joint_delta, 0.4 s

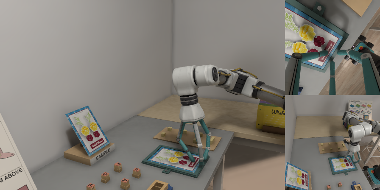R joints 125 19 -78 109 117 -101 -90, 530 49 27, -20 -1 -98, -98 -8 20, 31, tips 0 -22 199, 19 11 199, -19 11 199. Torso joints 88. Base. Camera 244 818 464, 55 -80 -24, -83 -56 -1

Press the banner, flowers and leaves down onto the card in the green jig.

R521508469446503499434501t500499500i500500500m500500500 B500500500
